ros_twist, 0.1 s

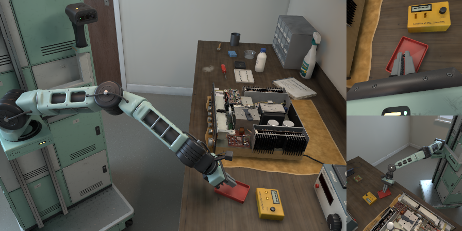R 875 389 841, 38 60 -71, 85 -53 0, 6. Camera 1265 -207 1603, -63 52 -57, 63 78 2

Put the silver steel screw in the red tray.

twist: {linear: {x: 0.003, y: 0.008, z: -0.055}, angular: {x: 0.00, y: 0.00, z: 0.00}}
gripper: {position: 0.021}
